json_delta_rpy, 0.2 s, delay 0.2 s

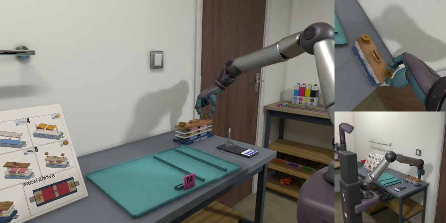R 650 -135 97, 0 0 -100, 87 50 0, 20, tips 15 28 124, 23 64 125, 6 63 125, -10 43 56, -22 42 51. Base. Camera -50 785 355, 70 -68 -21, -70 -72 0

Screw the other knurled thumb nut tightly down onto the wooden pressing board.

{"arm": {"position": {"x": 0.4, "y": -0.5, "z": -2.2}, "grip": 0.05, "thumb": {"thumb_x": -1.4, "thumb_y": -0.9, "thumb_z": 0.0}}}
